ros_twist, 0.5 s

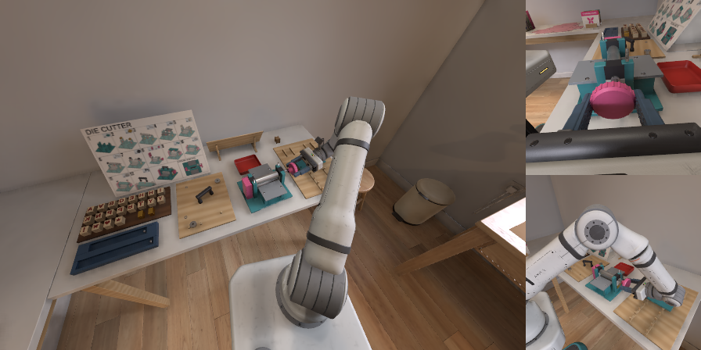R 505 -100 82, -23 94 -26, 97 24 0, 56. Base. Camera 1 135 657, 65 -13 -75, -19 -98 0

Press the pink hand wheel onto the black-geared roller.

twist: {linear: {x: 0.000, y: 0.033, z: 0.001}, angular: {x: 0.00, y: 0.00, z: 0.02}}
gripper: {position: 0.047}
cmd_vel: {linear: {x: 0.000, y: 0.000}, angular: {z: 0.000}}
